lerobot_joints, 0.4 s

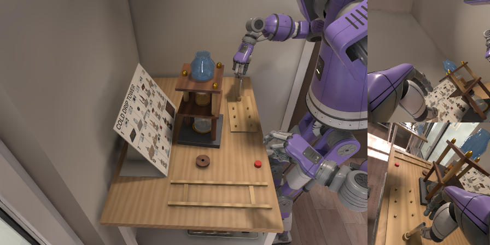R joints -20 38 22 129 70 -76 -46, 251 -273 165, 0 0 -100, 58 82 0, 24, tips 15 28 124, 23 66 125, 6 66 125, -10 40 67. L joints -33 16 45 122 126 -68 -85, 234 282 272, 58 -53 -62, -45 42 -78, 34, tips 15 -22 124, 23 -71 126, 6 -71 125, -10 -40 65. Torso joints 526. Base. Camera 425 774 827, 8 -73 -68, -100 -6 -5
{"right_j1.pos": -20.0, "right_j2.pos": 38.2, "right_j3.pos": 21.7, "right_j4.pos": 129.0, "right_j5.pos": 70.3, "right_j6.pos": -75.8, "right_j7.pos": -45.6, "right_grip.pos": 25, "right_thumb_x.pos": 15.1, "right_thumb_y.pos": 27.7, "right_thumb_z.pos": 124.2, "right_index_x.pos": 23.4, "right_index_y.pos": 66.4, "right_index_z.pos": 125.3, "right_middle_x.pos": 6.5, "right_middle_y.pos": 66.2, "right_middle_z.pos": 125.2, "right_ring_x.pos": -10.0, "right_ring_y.pos": 40.3, "right_ring_z.pos": 66.6, "left_j1.pos": -32.5, "left_j2.pos": 16.4, "left_j3.pos": 44.8, "left_j4.pos": 121.7, "left_j5.pos": 125.9, "left_j6.pos": -68.2, "left_j7.pos": -85.1, "left_grip.pos": 35, "left_thumb_x.pos": 14.5, "left_thumb_y.pos": -22.3, "left_thumb_z.pos": 124.5, "left_index_x.pos": 23.4, "left_index_y.pos": -71.4, "left_index_z.pos": 125.7, "left_middle_x.pos": 5.8, "left_middle_y.pos": -70.8, "left_middle_z.pos": 125.2, "left_ring_x.pos": -10.3, "left_ring_y.pos": -39.8, "left_ring_z.pos": 65.5, "t1.pos": 525.6, "forward.pos": 0.0, "left.pos": 0.0, "turn_left.pos": 0.0}

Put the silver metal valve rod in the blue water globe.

{"right_j1.pos": -19.7, "right_j2.pos": 36.4, "right_j3.pos": 19.3, "right_j4.pos": 125.7, "right_j5.pos": 68.7, "right_j6.pos": -73.8, "right_j7.pos": -49.4, "right_grip.pos": 25, "right_thumb_x.pos": 15.1, "right_thumb_y.pos": 27.9, "right_thumb_z.pos": 124.3, "right_index_x.pos": 23.4, "right_index_y.pos": 66.1, "right_index_z.pos": 125.2, "right_middle_x.pos": 6.7, "right_middle_y.pos": 65.9, "right_middle_z.pos": 125.3, "right_ring_x.pos": -10.0, "right_ring_y.pos": 40.3, "right_ring_z.pos": 66.7, "left_j1.pos": -32.5, "left_j2.pos": 16.4, "left_j3.pos": 45.0, "left_j4.pos": 121.9, "left_j5.pos": 126.1, "left_j6.pos": -68.2, "left_j7.pos": -85.1, "left_grip.pos": 35, "left_thumb_x.pos": 14.7, "left_thumb_y.pos": -22.0, "left_thumb_z.pos": 124.5, "left_index_x.pos": 23.4, "left_index_y.pos": -71.4, "left_index_z.pos": 125.8, "left_middle_x.pos": 5.8, "left_middle_y.pos": -70.8, "left_middle_z.pos": 125.2, "left_ring_x.pos": -9.9, "left_ring_y.pos": -39.7, "left_ring_z.pos": 64.9, "t1.pos": 524.6, "forward.pos": 0.0, "left.pos": 0.0, "turn_left.pos": 0.0}
